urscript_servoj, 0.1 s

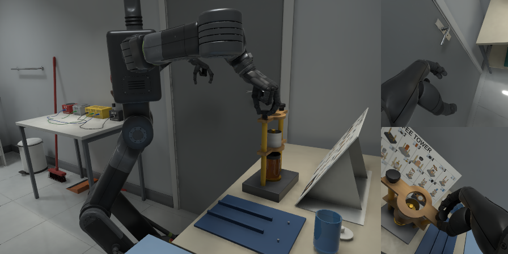R joints 100 59 -103 131 56 -96 111, 401 -265 308, 1 2 -100, 78 -63 0, 19, tips 13 28 125, 24 62 126, 5 62 125, -10 41 57, -22 42 51. L joints -20 63 44 132 66 -89 26, 324 426 344, 0 0 -100, -100 -10 0, 70, tips 15 -4 124, 24 -89 126, 6 -90 126, -10 -40 66, -22 -39 59. Torso joints 379. Base. Camera 42 -1089 503, 12 96 -27, 99 -14 -5
servoj([1.7436, 1.0232, -1.7969, 2.2846, 0.9814, -1.6730, 1.9409]) # right
rq_move(203) # right
set_thumb([0.013, 0.028, 0.125]) # right
set_index([0.024, 0.062, 0.126]) # right
set_middle([0.005, 0.062, 0.125]) # right
set_ring([-0.010, 0.041, 0.057]) # right
set_little([-0.022, 0.042, 0.051]) # right
servoj([-0.3529, 1.1059, 0.7757, 2.2984, 1.1511, -1.5563, 0.4503]) # left
rq_move(68) # left
set_thumb([0.015, -0.004, 0.124]) # left
set_index([0.024, -0.089, 0.126]) # left
set_middle([0.006, -0.090, 0.126]) # left
set_ring([-0.010, -0.040, 0.066]) # left
set_little([-0.022, -0.039, 0.059]) # left
set_torso([0.379])
set_base([0.000, 0.000, 0.0000])

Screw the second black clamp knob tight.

servoj([1.7829, 0.8263, -1.8460, 2.1229, 1.2259, -1.8968, 2.4450]) # right
rq_move(243) # right
set_thumb([0.018, 0.046, 0.119]) # right
set_index([0.022, 0.052, 0.123]) # right
set_middle([0.005, 0.057, 0.123]) # right
set_ring([-0.010, 0.042, 0.056]) # right
set_little([-0.022, 0.042, 0.050]) # right
servoj([-0.3532, 1.1048, 0.7750, 2.2969, 1.1508, -1.5548, 0.4488]) # left
set_ring([-0.010, -0.040, 0.065]) # left
set_little([-0.021, -0.039, 0.059]) # left
